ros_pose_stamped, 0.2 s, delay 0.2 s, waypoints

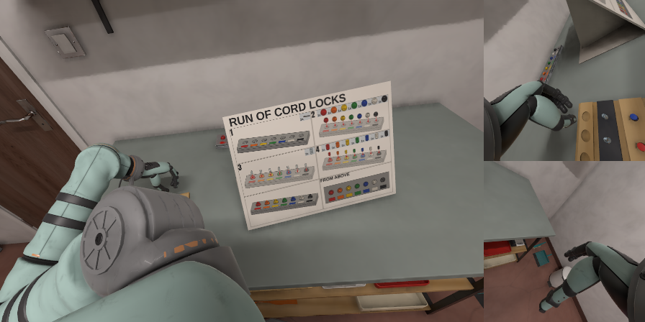R 428 -186 278, 0 0 -100, 100 0 0, 81, tips 13 -10 103, 18 89 104, 3 90 105. L 49 550 72, 0 1 -100, -92 -38 -1, 12, tips 13 -27 104, 20 -52 106, 6 -52 105. Base. Head 62 39. Camera 105 76 516, 26 69 -68, 88 -46 -13
right_pose: {position: {x: 0.4279, y: -0.1859, z: 0.2779}, orientation: {x: -0.707, y: -0.707, z: 0.001, w: 0.001}}
right_gripper: {position: 0.0806}
right_thumb: {thumb_x: 0.0126, thumb_y: -0.0104, thumb_z: 0.1033}
right_index: {index_x: 0.0178, index_y: 0.0890, index_z: 0.1043}
right_middle: {middle_x: 0.0034, middle_y: 0.0896, middle_z: 0.1053}
left_pose: {position: {x: 0.0494, y: 0.5501, z: 0.0723}, orientation: {x: -0.831, y: 0.556, z: 0.001, w: 0.004}}
left_gripper: {position: 0.0120}
left_thumb: {thumb_x: 0.0129, thumb_y: -0.0272, thumb_z: 0.1042}
left_index: {index_x: 0.0199, index_y: -0.0521, index_z: 0.1056}
left_middle: {middle_x: 0.0055, middle_y: -0.0516, middle_z: 0.1050}
base: {forward: 0.0000, left: 0.0000, turn_left: 0.000}
head: {pan: 1.091, tilt: 0.688}

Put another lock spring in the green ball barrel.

right_pose: {position: {x: 0.4283, y: -0.1855, z: 0.2780}, orientation: {x: -0.707, y: -0.707, z: 0.001, w: 0.001}}
right_thumb: {thumb_x: 0.0126, thumb_y: -0.0103, thumb_z: 0.1033}
left_pose: {position: {x: -0.0242, y: 0.5273, z: 0.0562}, orientation: {x: -0.830, y: 0.557, z: 0.001, w: 0.000}}
left_gripper: {position: 0.0116}
left_thumb: {thumb_x: 0.0130, thumb_y: -0.0275, thumb_z: 0.1042}
base: {forward: -0.0001, left: 0.0001, turn_left: 0.000}
head: {pan: 1.089, tilt: 0.687}
